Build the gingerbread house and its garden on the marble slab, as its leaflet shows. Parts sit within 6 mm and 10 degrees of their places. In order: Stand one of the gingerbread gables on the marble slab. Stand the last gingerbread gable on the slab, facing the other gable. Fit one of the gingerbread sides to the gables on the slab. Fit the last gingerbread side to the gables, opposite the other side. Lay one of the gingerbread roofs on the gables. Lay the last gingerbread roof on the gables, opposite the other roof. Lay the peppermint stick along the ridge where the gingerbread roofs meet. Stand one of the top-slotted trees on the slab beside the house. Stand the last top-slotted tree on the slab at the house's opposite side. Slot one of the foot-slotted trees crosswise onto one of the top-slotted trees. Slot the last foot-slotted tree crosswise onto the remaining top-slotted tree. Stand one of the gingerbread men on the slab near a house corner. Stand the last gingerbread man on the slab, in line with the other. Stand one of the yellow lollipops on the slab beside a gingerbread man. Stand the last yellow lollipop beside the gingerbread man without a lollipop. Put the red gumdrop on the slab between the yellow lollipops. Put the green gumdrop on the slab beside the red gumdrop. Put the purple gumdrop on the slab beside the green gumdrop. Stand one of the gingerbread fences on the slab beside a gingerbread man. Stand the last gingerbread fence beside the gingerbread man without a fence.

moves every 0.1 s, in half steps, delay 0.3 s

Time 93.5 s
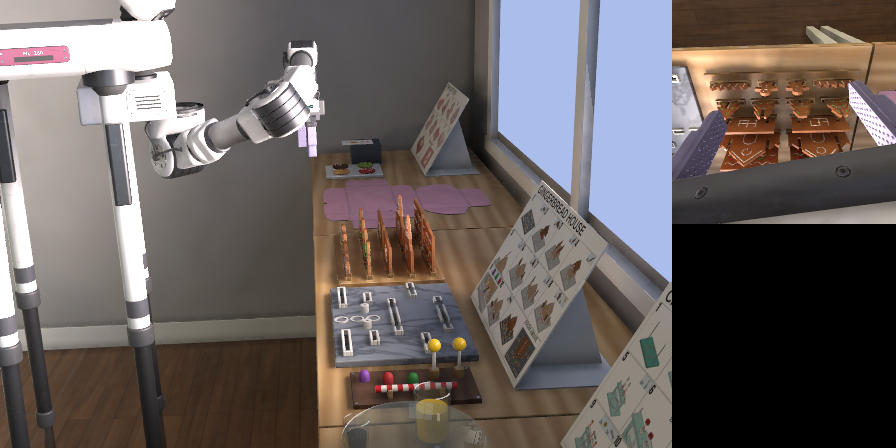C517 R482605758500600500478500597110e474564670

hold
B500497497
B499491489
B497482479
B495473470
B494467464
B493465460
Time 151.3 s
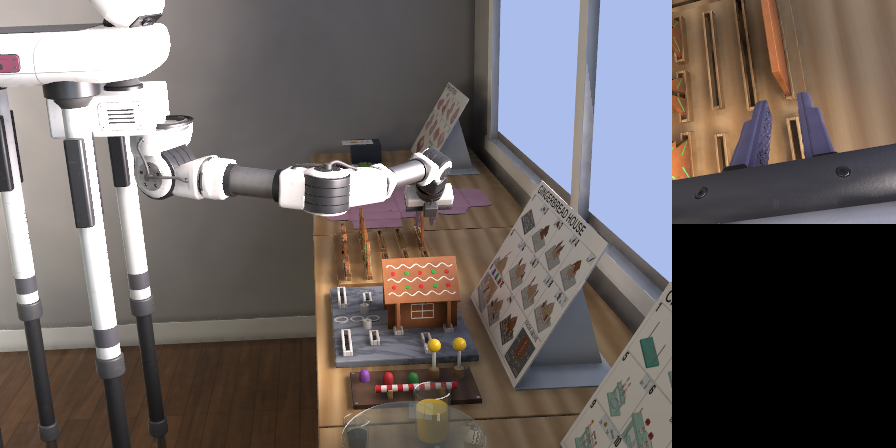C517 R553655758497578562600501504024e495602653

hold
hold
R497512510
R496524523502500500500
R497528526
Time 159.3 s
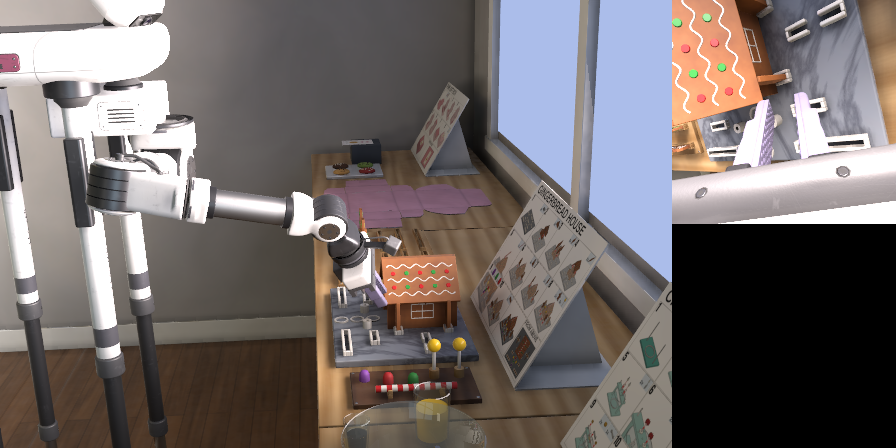C517 R521650623537584539497543410020e408581595

R525528399470490523500
R525528399470490523500
R524526403470492523500
R523524411474492521500
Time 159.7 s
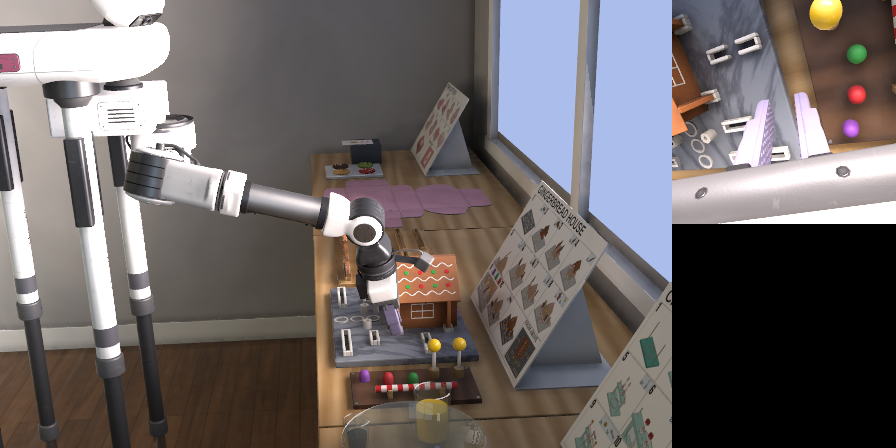C517 R526656601519596522498523403020e425577596

R517524434481494514500
R510524459487496507500
R504516481492498503500
R501506494
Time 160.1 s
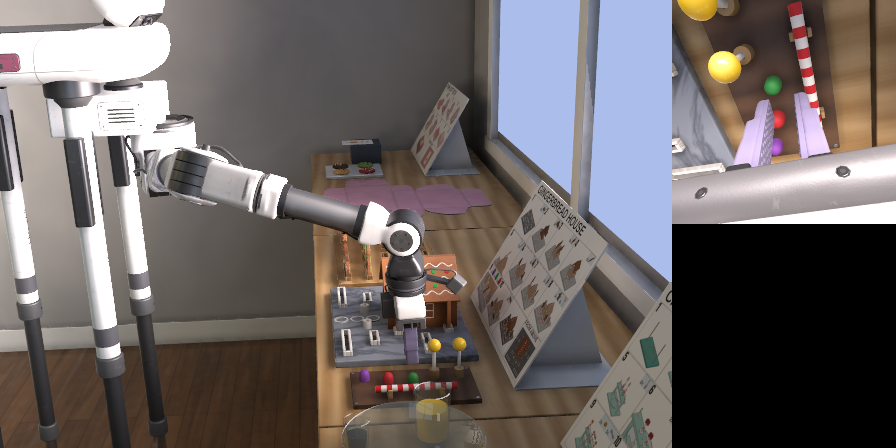C517 R530661581503600505502504400020e442579601

hold
hold
hold
R502516498498500502500
R502532496
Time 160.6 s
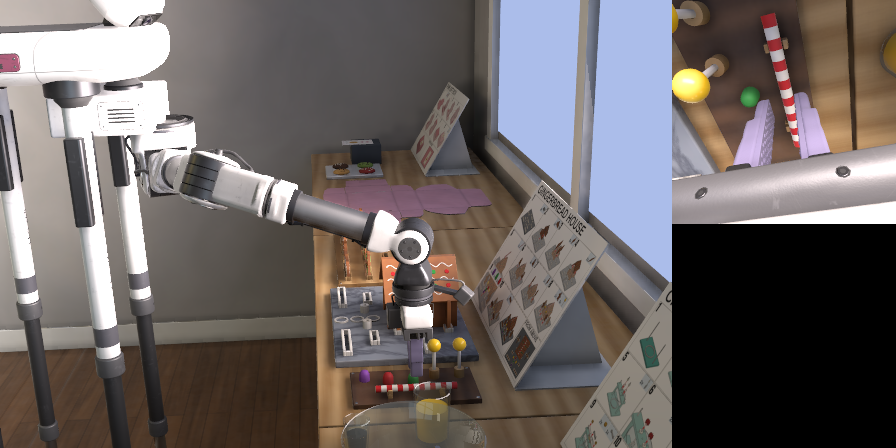C517 R531664578500600500503500400020e447581602

R502538498
R500530498
R500516500
R500506500
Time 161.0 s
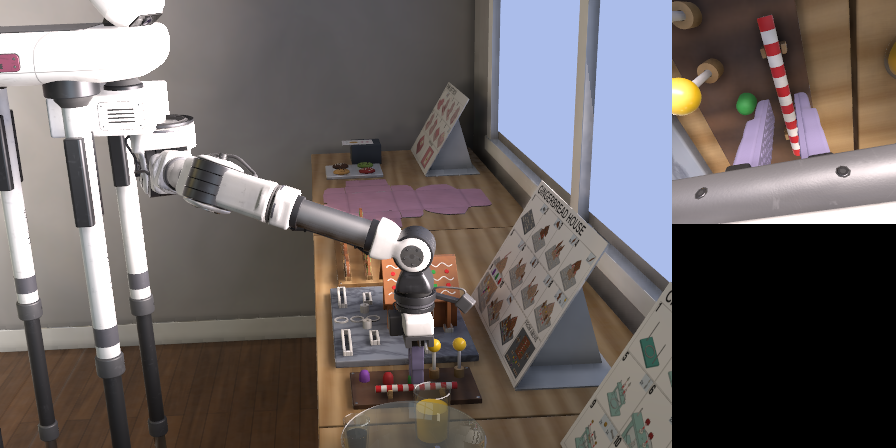C517 R531669577499600500503500400020e448583602

R500502500
R500500500500500500492
R500500500
R500502500
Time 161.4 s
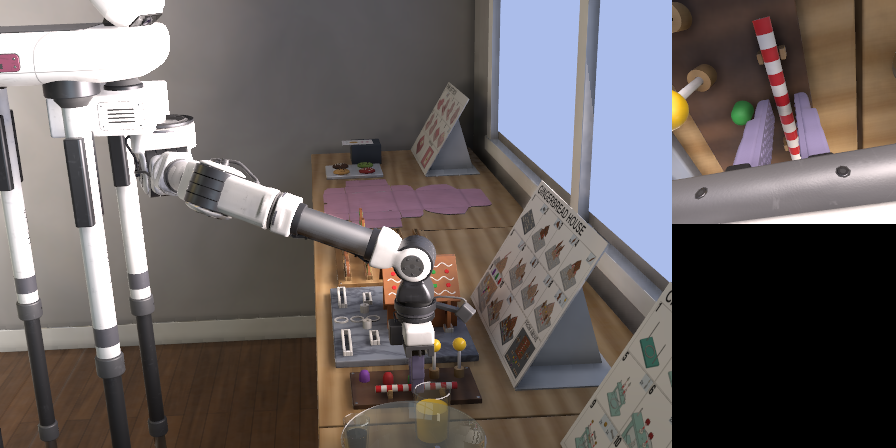C517 R531672577499600499503500400020e449586602

R500502500500500500495
hold
hold
hold
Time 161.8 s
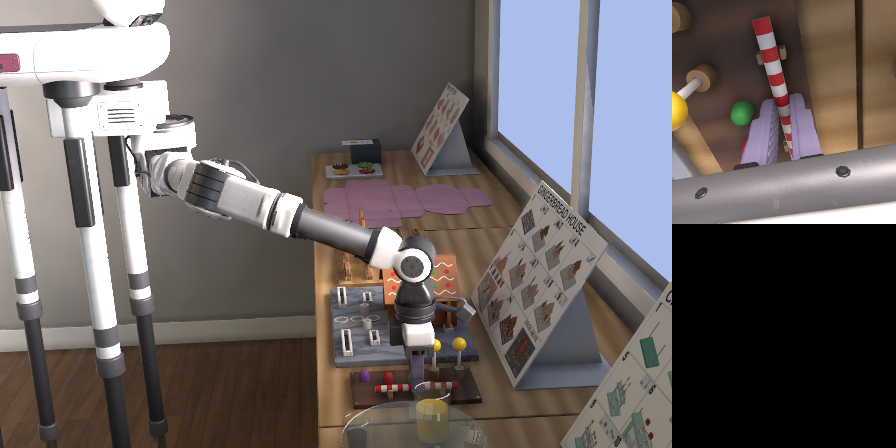C517 R531672577499600499503500400011e449586602

R500500500500500500496
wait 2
R500482500
R500458504
R500432516
R501418530
R506422556
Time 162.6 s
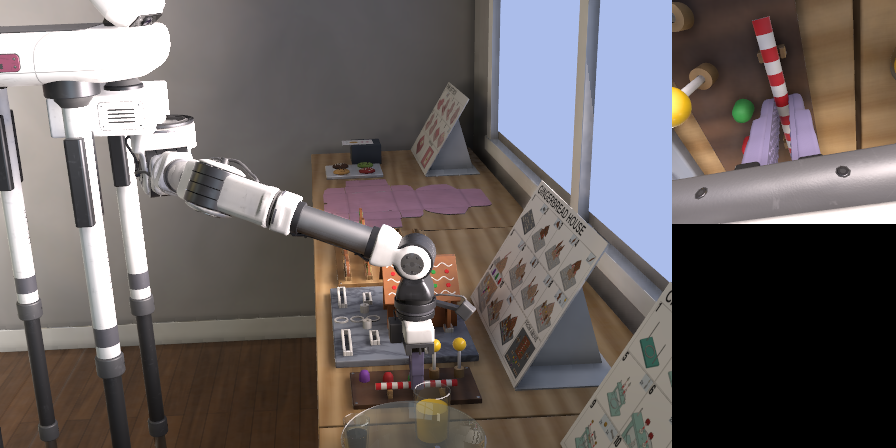C517 R531669577499600499503499400011e449585602

R509436580
R510452593
R511462599
R511468603
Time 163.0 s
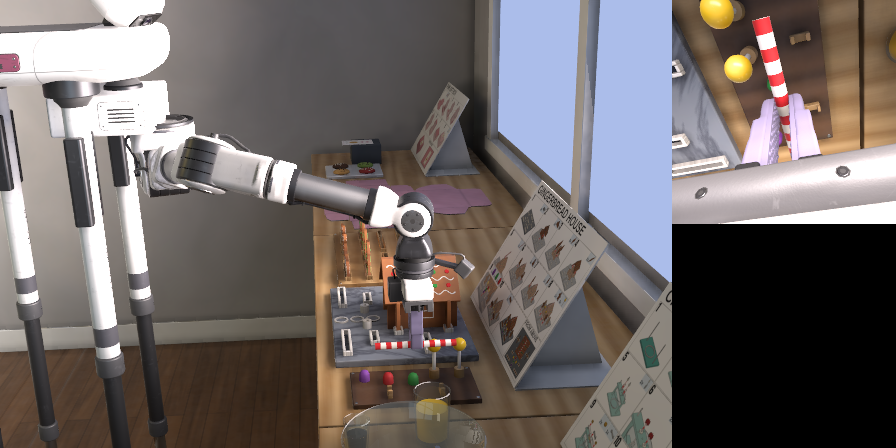C517 R532653586500600499503499400011e446575603

R511468603e509490507
R511468603e510508501
R509470602e517508504
R509468602e522494514
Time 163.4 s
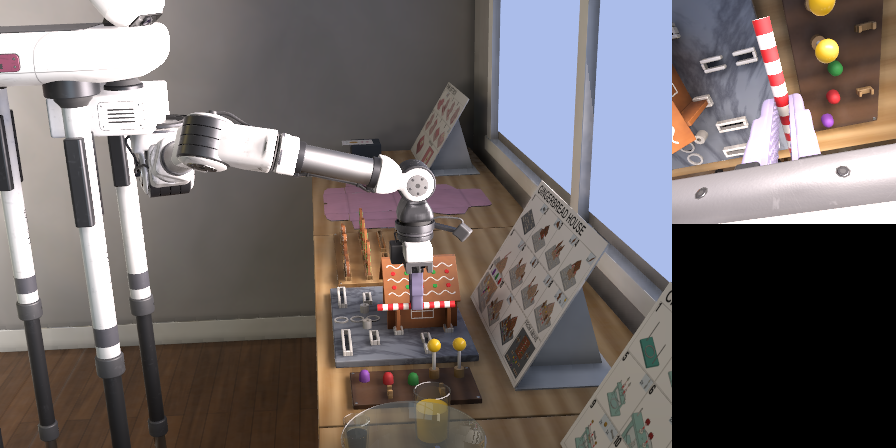C517 R534645608500600499503499400011e446566606

R511468603e528498515
R511468603e532506515
R511472601
R510478595
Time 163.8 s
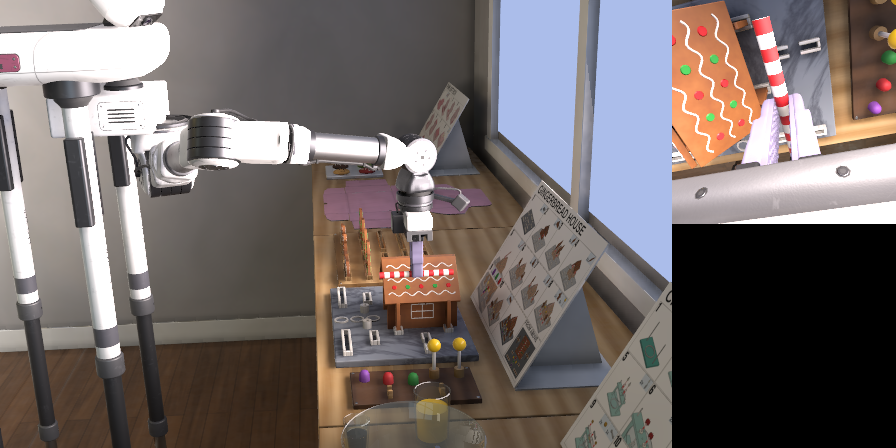C517 R537638630500600499503499400011e449566607

R507488588e537502522
R506508558502500500500e527530505
R503526526e516536496
R501522506
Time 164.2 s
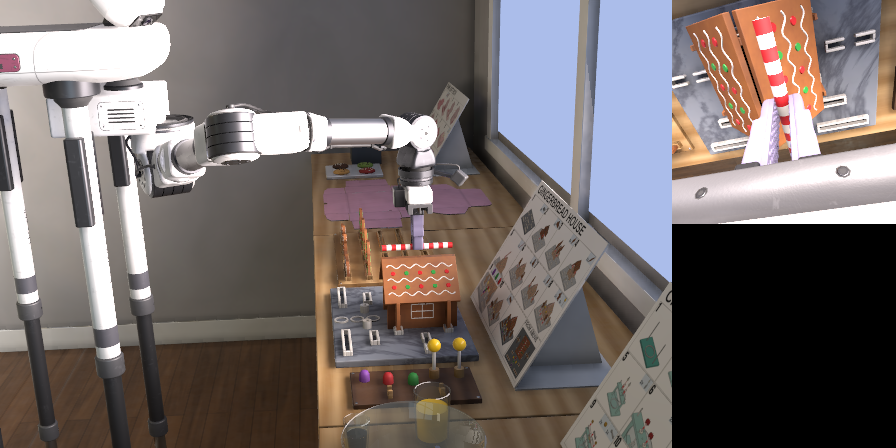C517 R539632651500600499503499400011e457565612

hold
hold
R500500500
R500502500
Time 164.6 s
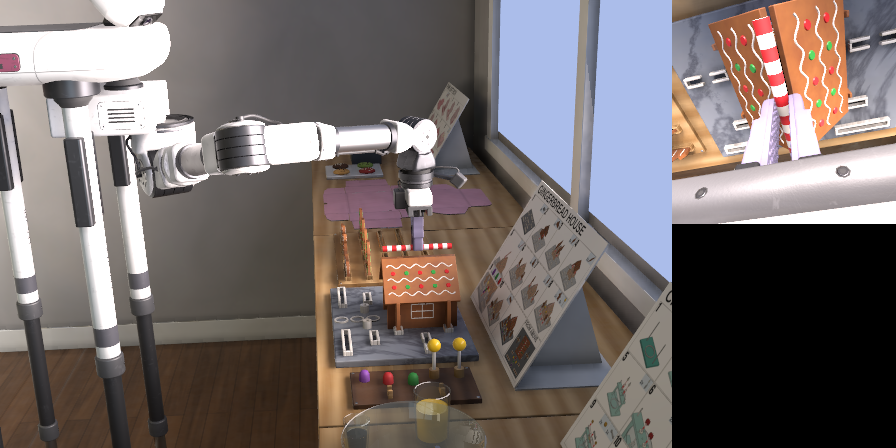C517 R540636657500600500503500400011e461570613

R502510496
R505518493
R505518493
R502512498498500500511
R500506500
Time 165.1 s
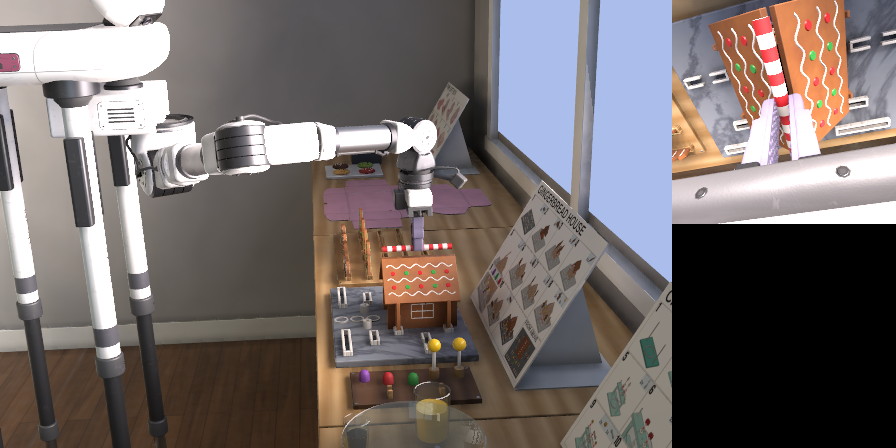C517 R540637657500600500503500400011e461570613

hold
R500502500
hold
hold
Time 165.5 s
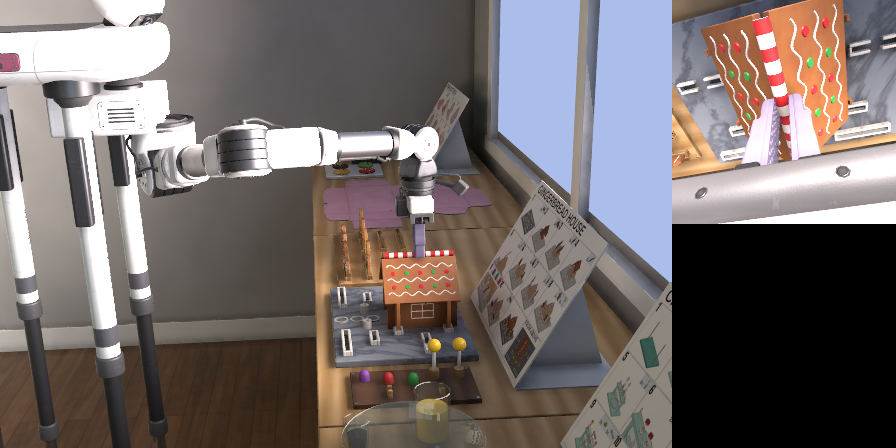C517 R540640656500600499503499400011e461572613

hold
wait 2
R500480502500498500500
R497460508500496500503
R489460533500486500500
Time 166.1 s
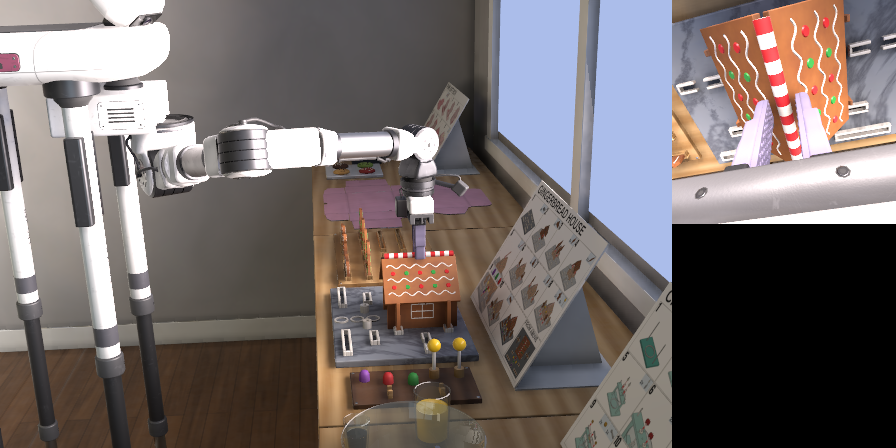C517 R540640656500600499503499400022e461572613

R482476558500472500500
R480492575500464500500
R478506579500462500500
R478512579500462500500
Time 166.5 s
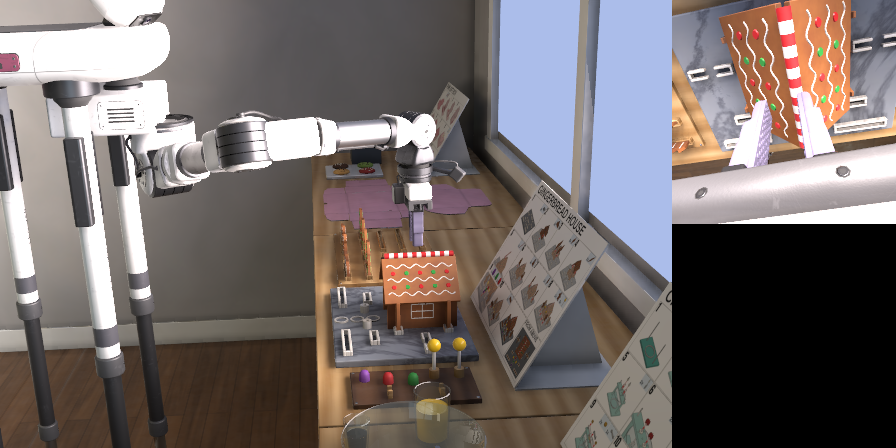C517 R539633661500600499511499401025e461569614

R480512577500462502500
R480510577502462502500
R480510577502462500500
R478510575500462500500
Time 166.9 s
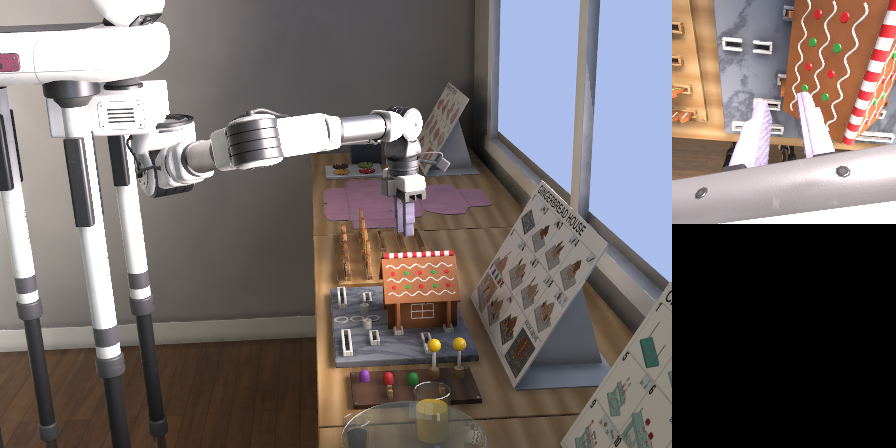C517 R534634677500600499538499408025e466569617

R480510573500462500500
R480510573500462500500
R480510573500462500500
R480510573500462502500
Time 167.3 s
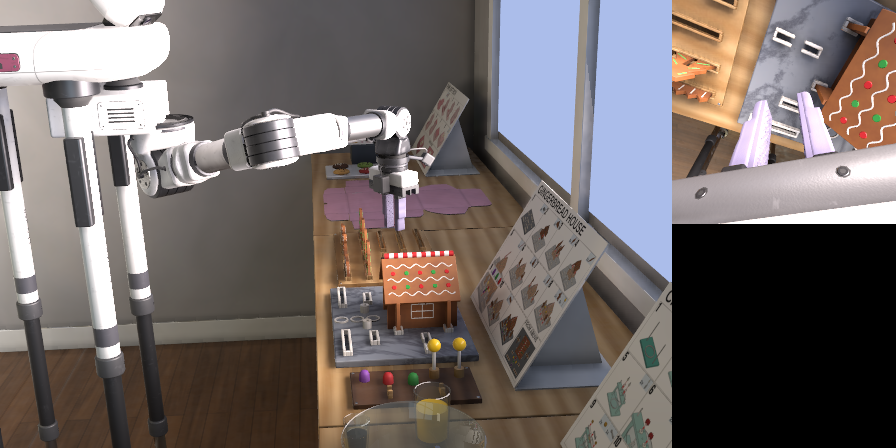C517 R530636694500600499563499422025e472570623

R480512573500462502500
R480510575500462500500
R480510575502462500500
R480510575502462500500
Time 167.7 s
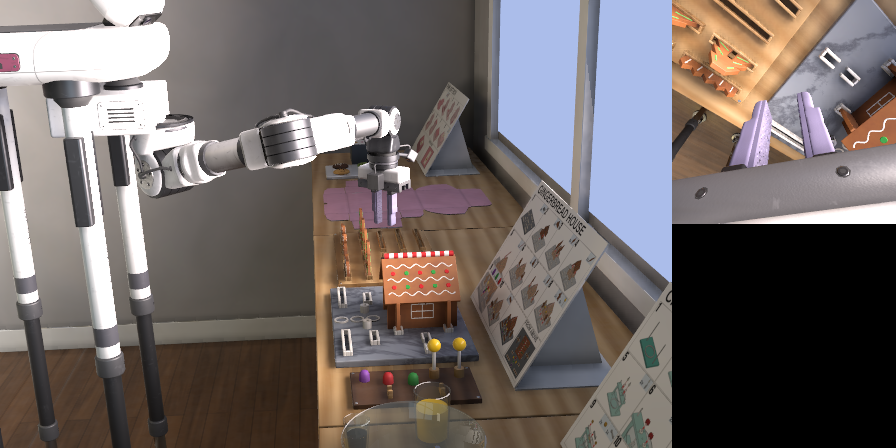C517 R525638709499600499582500443025e480572630

R480510577500462500500
R478510579500462500500
R478512579500464500500
R478518575500464500500
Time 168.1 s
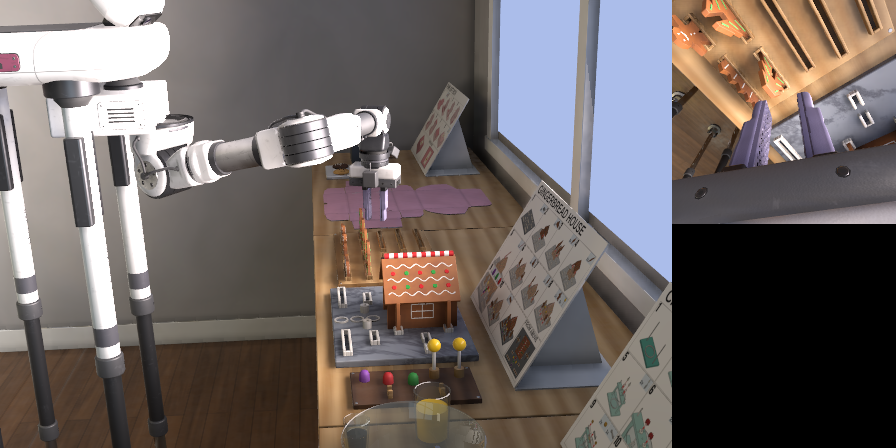C517 R521641725500600500595500469025e487574640

R481526568500468500500
R489534547502478500500
R494536523502490500500
R499522506
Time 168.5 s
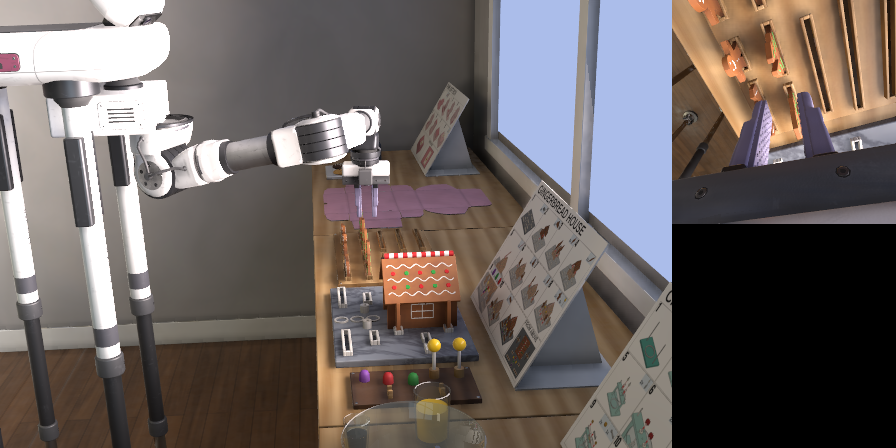C517 R516644742500600499600500496025e494576654

hold
hold
R502516498
R504534498
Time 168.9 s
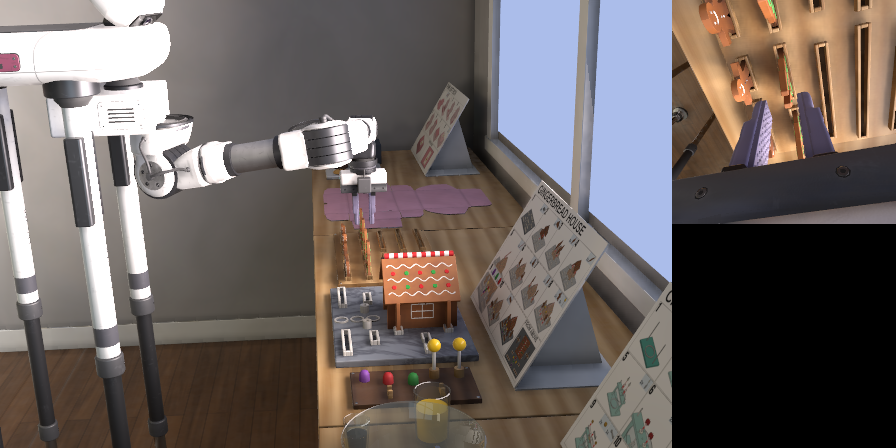C517 R515650747500600499600500503025e496580659

R504552498
R502560498
R502552500
R500538500
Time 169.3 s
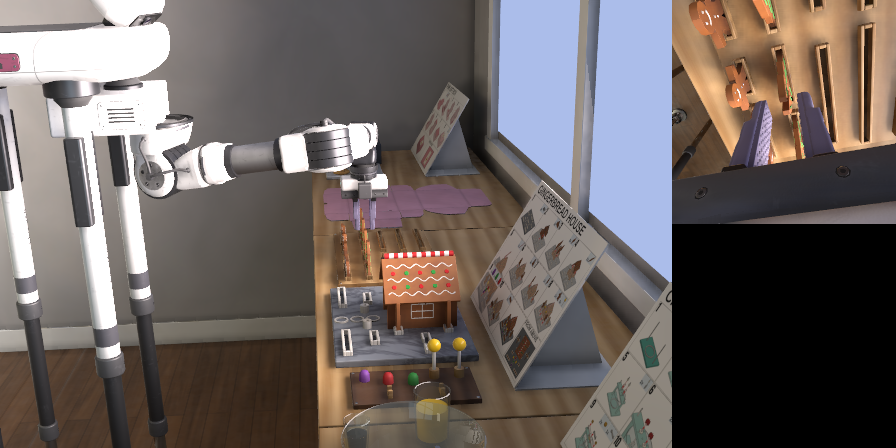C517 R516655746500600500600500503025e497582659

R500520500
hold
hold
R500500500500500500492
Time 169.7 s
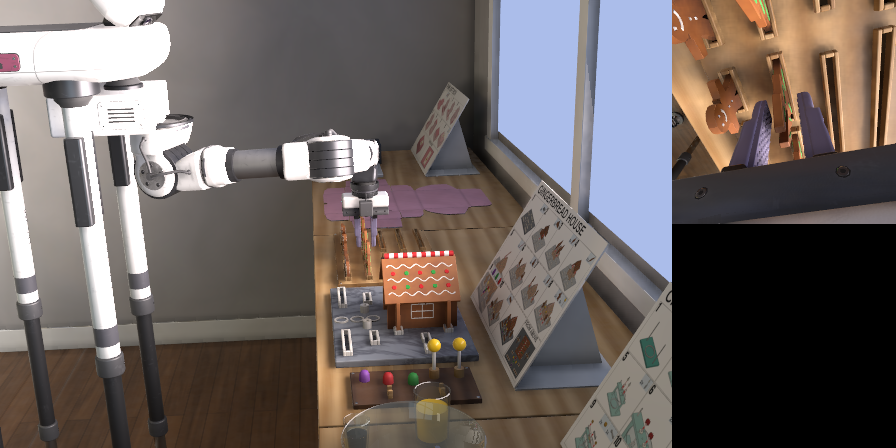C517 R516665746500600499600501503025e498587660

hold
R500502500
hold
R500500500500500500492
hold
R500500500500500500496
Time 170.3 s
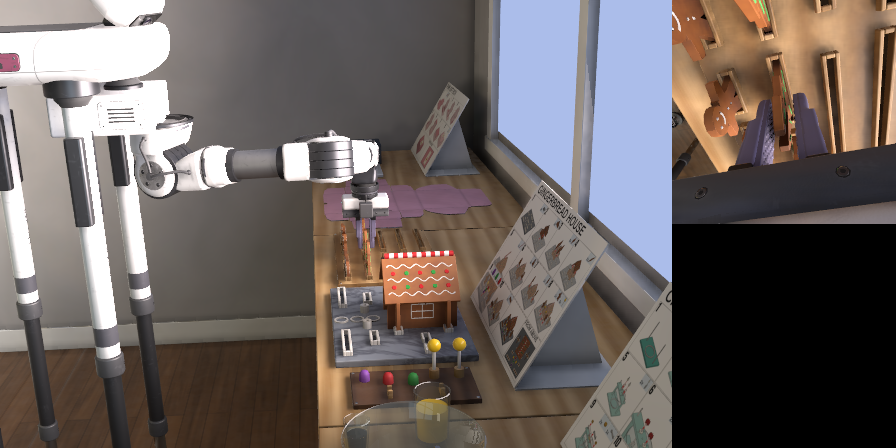C517 R516665746500600500600500503017e498587660

hold
hold
hold
R500480500500500500497
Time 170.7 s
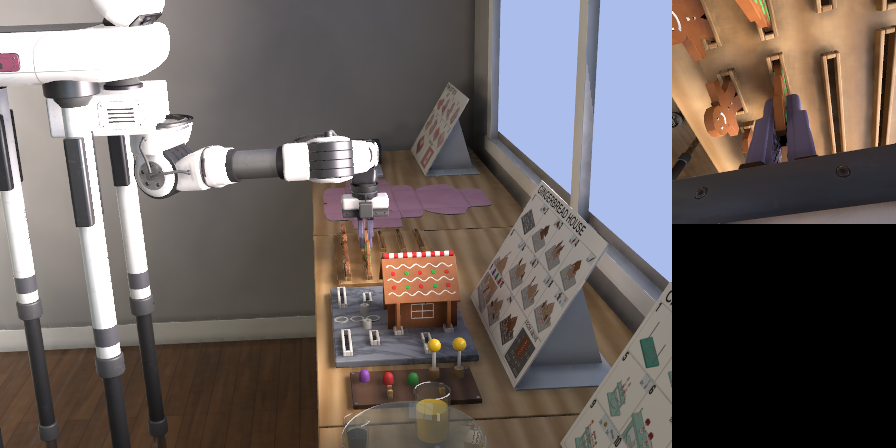C517 R516665746500600500600500503007e498587660

R500458500
R500430496
R501412488
R505406469
R509412453500500502500
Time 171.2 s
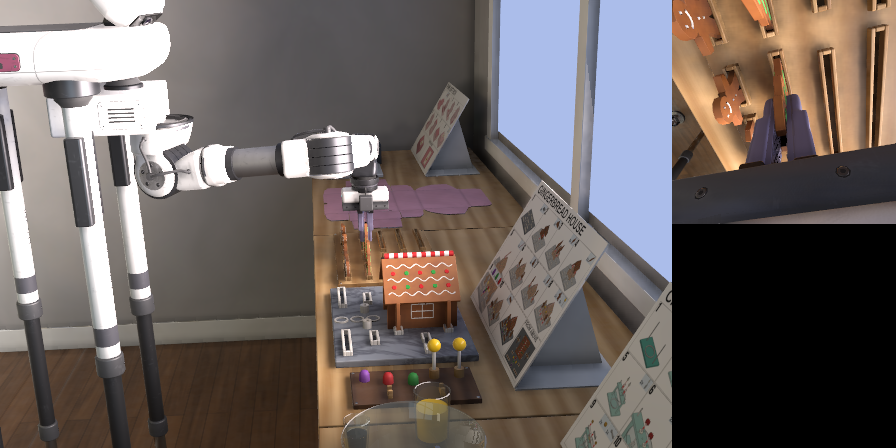C517 R516659746500600500600500503006e497585659

R515426432e472474443
R519444413498500504500
R520464403
R521476399500500504500
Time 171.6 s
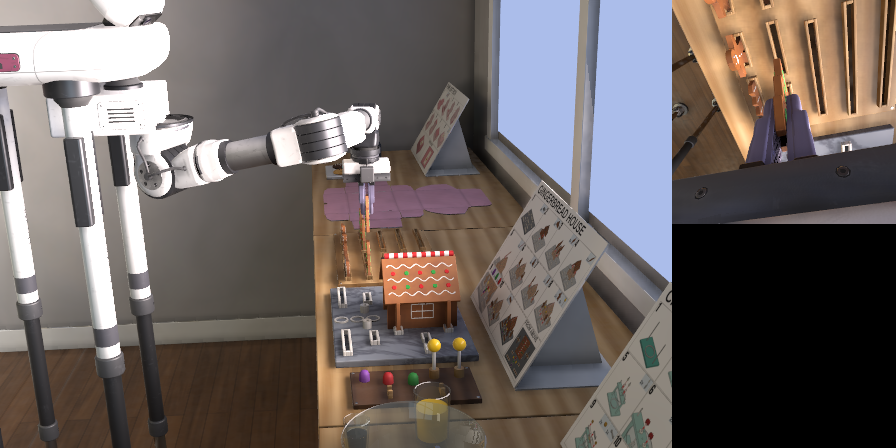C517 R517640738499600500600501503006e494575653

R521484397500500504500
R521486395498500504500
R523486395
R523484397498500502500
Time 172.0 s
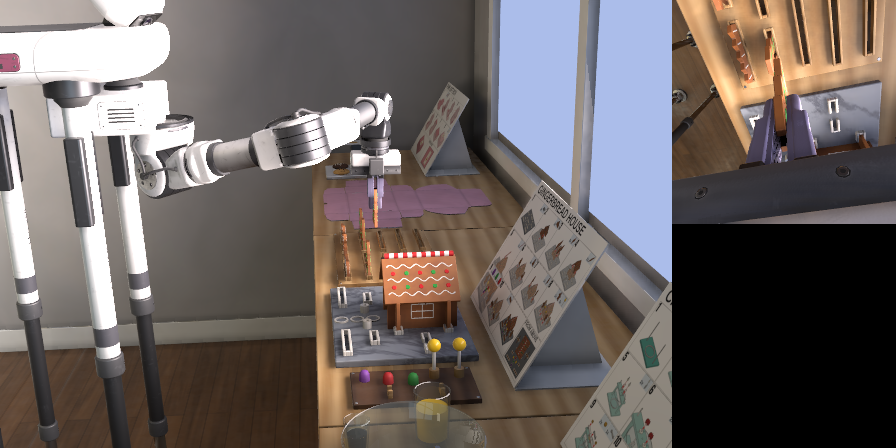C517 R522632718497600500600503503006e485573638

R523484397498500504500
R523484397
R521486395498500504500
R521486395
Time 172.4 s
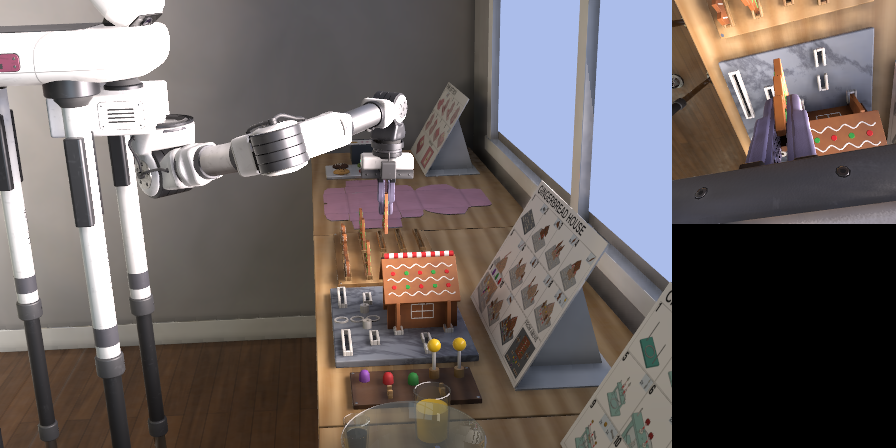C517 R527629695494600500600506503006e476573625

R521484397500500504500
R523484397
R523484397498500502500
R521484397498500502500
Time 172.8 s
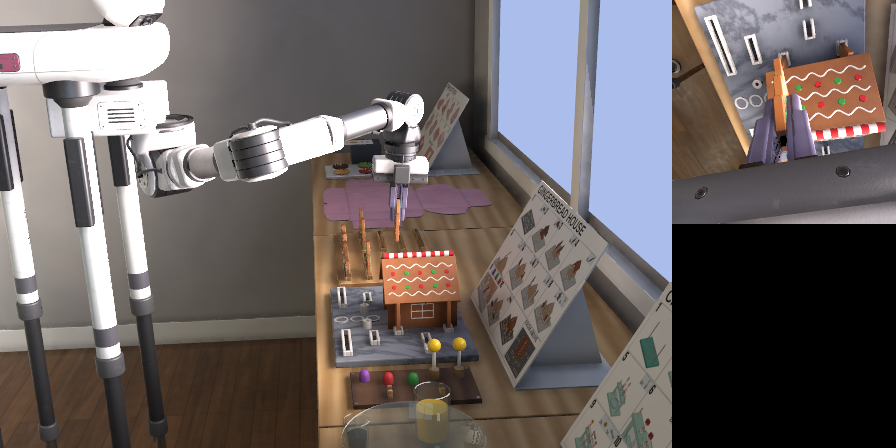C517 R531625672492600499600508503006e467574617

R521486397498500504500
R523490395
R523502399498500502500
R520520403498500502500
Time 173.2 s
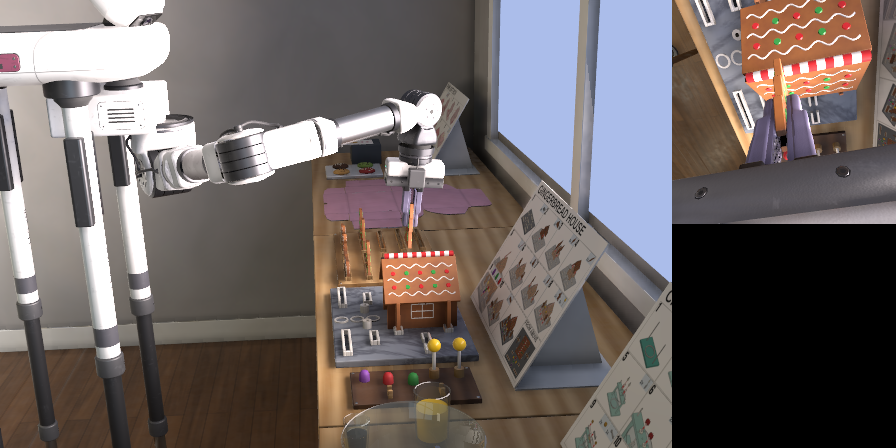C517 R536622650489599500599511503006e462574612

R517552418498500502500
R515580438
R510596465
R504602485
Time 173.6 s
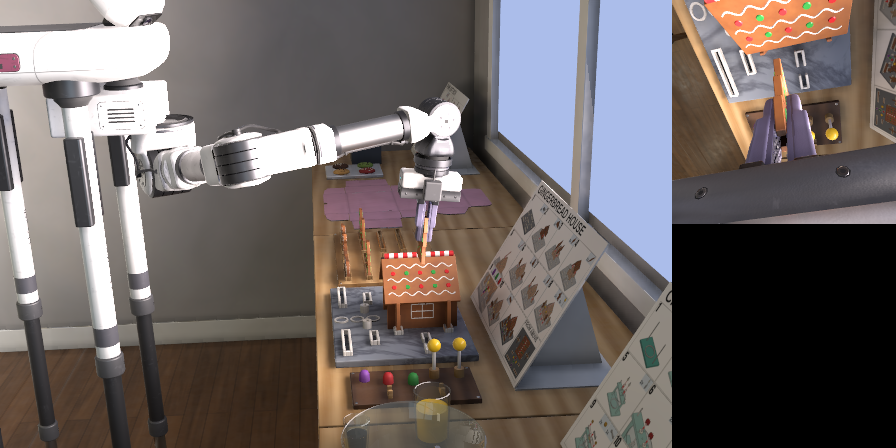C517 R541624629487599499599513503006e460575611

R502602496
R500594500500502500500
R500572500
R500548500500500500500
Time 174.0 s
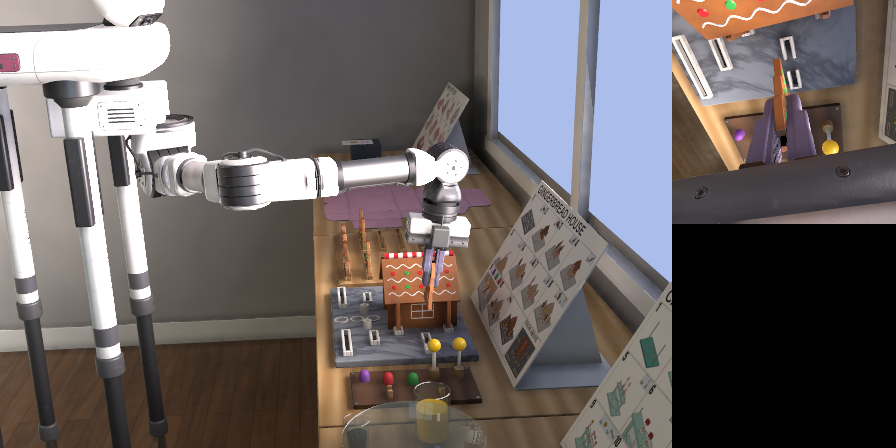C517 R542645622486599499599514503006e461585609

R500524500
hold
hold
hold
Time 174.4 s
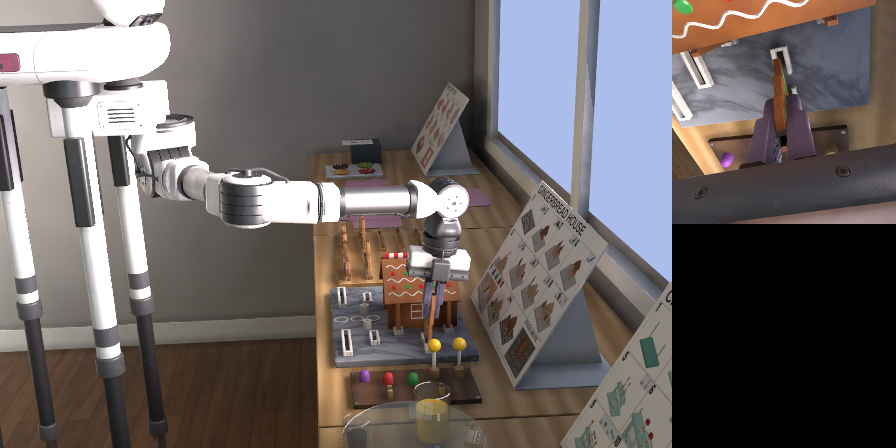C517 R542659622486599499599514503006e461593609

R500506502
R500514504
R500514502
R500508500
R502504500
hold
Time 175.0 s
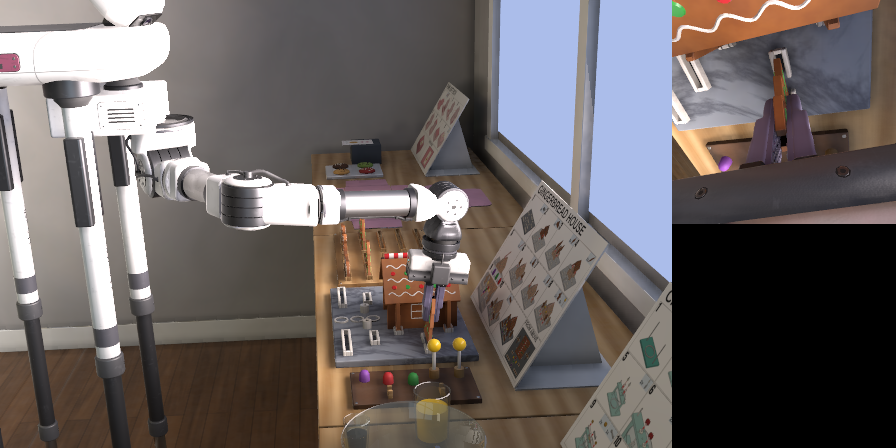C517 R542661622486599499599514503006e461594609

R504502500
R502504500500500496500
R500506500501500490500
R496508498500500484500
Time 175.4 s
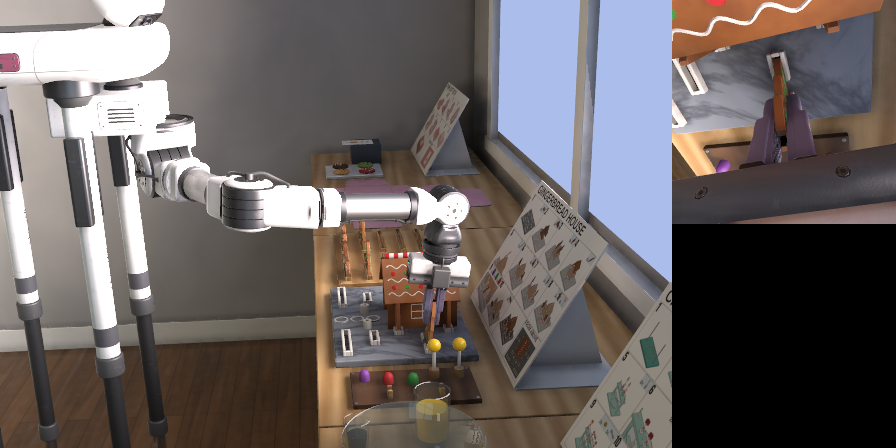C517 R542662622486599499599514503006e462595609

R496510498500500482500
R496510500500500482500
R498506500
hold
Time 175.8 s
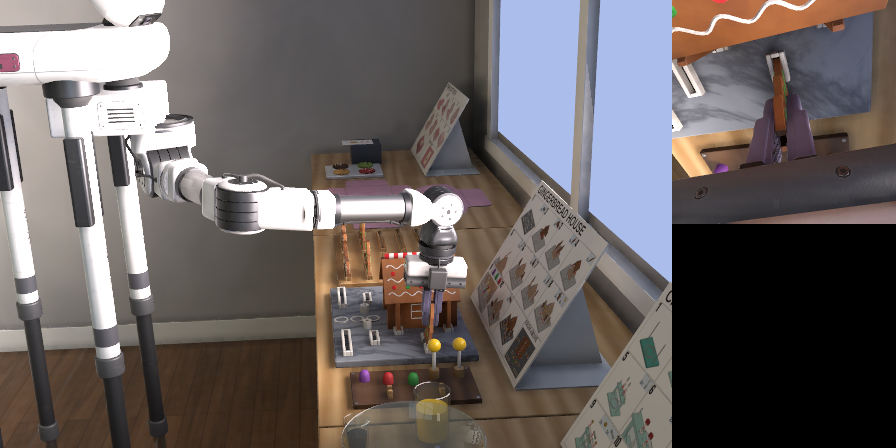C517 R542663622491600499600509503006e458595607

hold
R500502500500500500515
hold
hold
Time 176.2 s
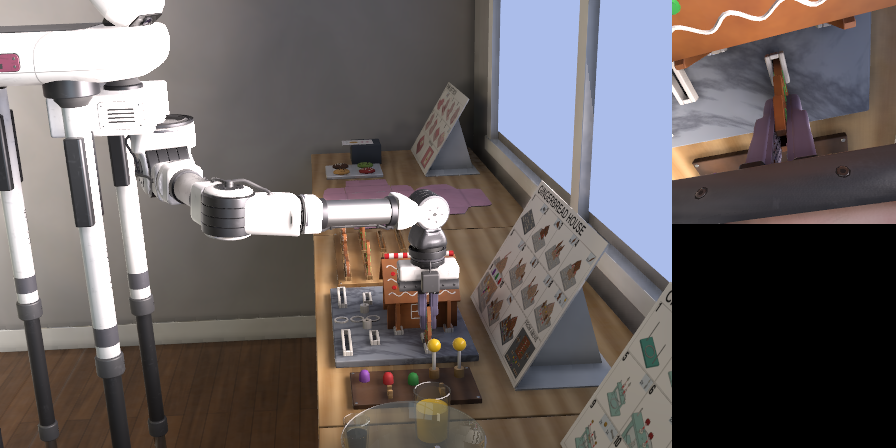C517 R541664622499600499600501503006e453596604

hold
hold
hold
R500496500
R500478502
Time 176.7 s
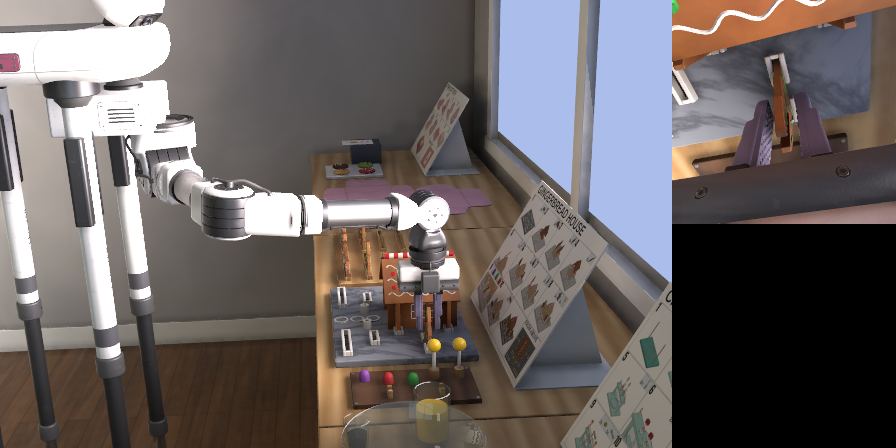C517 R541664622499600499600501503021e453596604

R500456502
R498428502
R496408504
R496400521
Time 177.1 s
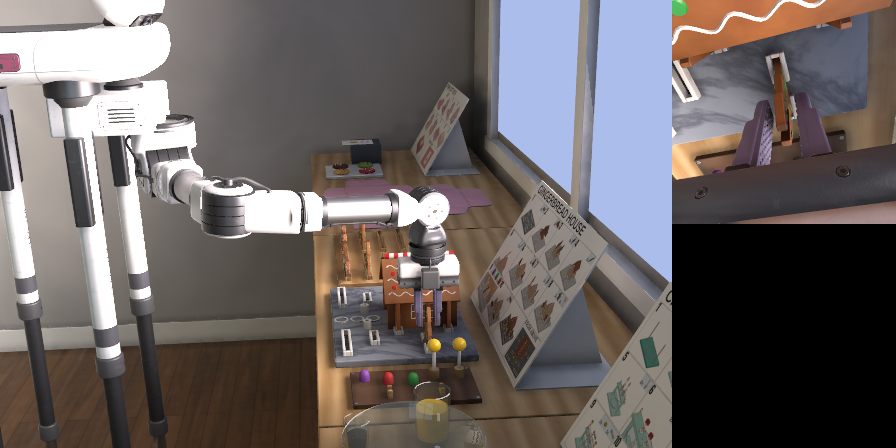C517 R541661623499600499600501503021e453595604

R494406541502498500503
R489428570
R486456592
R483482604
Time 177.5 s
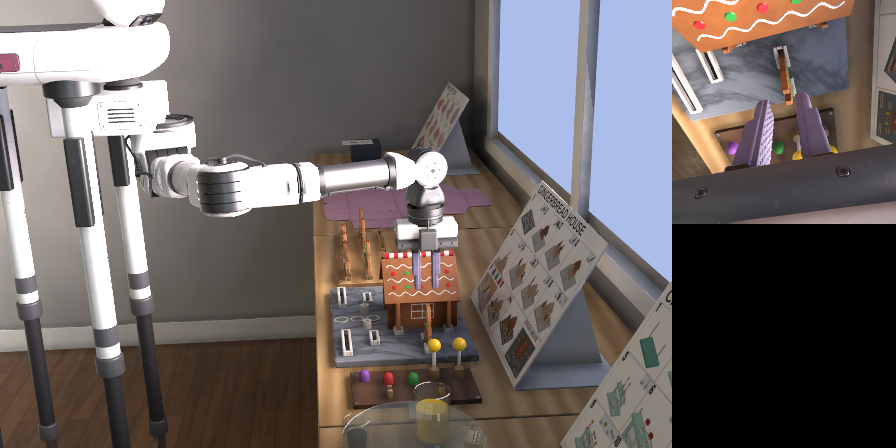C517 R541642625500600499600500503021e453586604

R483500606
R483506608
R483508608
R482508611e539502526
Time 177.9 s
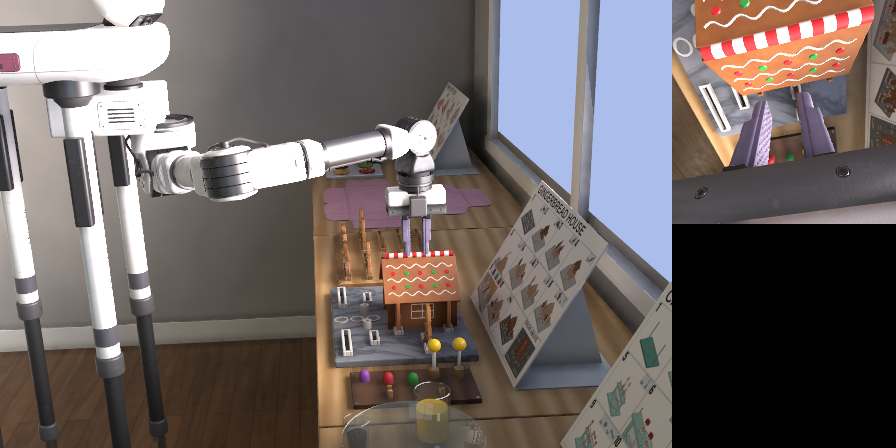C517 R537634645500600500600500504024e455580606

R482508611e546506531
R483508608
R483508608
R483508608
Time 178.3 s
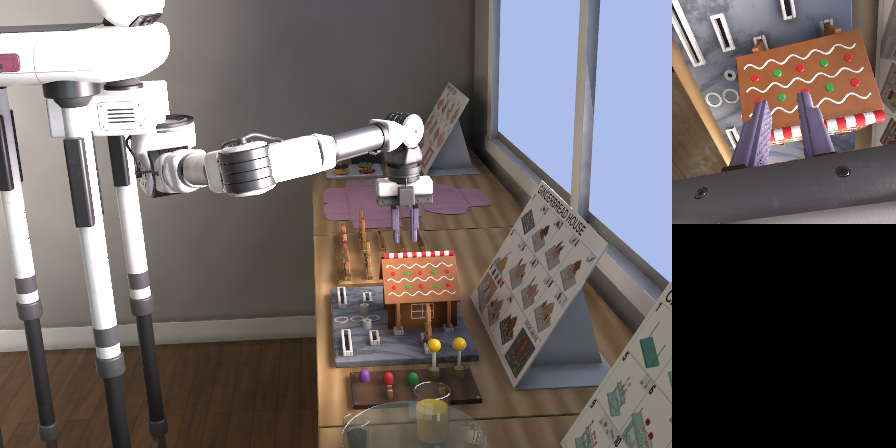C517 R534635669500600500600500504024e462579611

R484506610
R482508611
R481508609
R483508608500502502500
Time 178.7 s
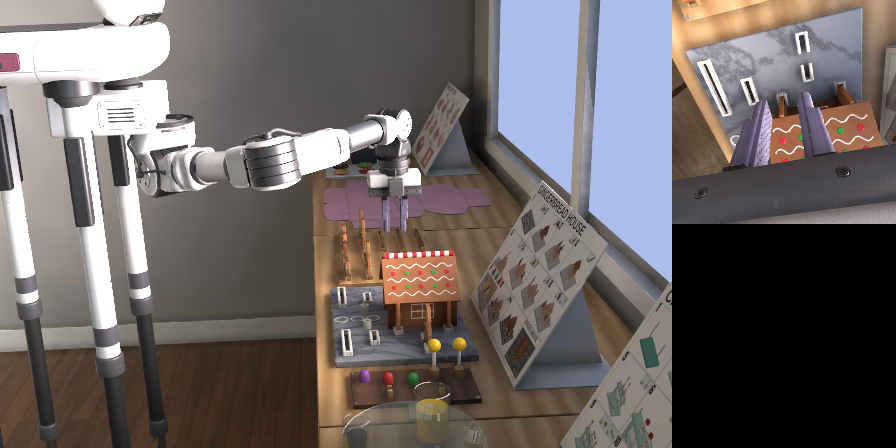C517 R530637692500600500600500504024e473579620

R484506610
R484506610
R481508609
R481508609
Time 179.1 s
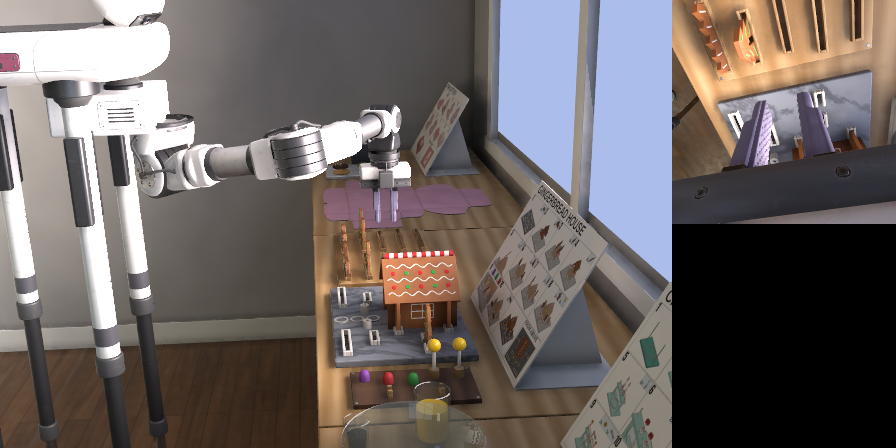C517 R526638716499600499600501503024e484578634

R481506609
R483506608
R483506608
R484508610
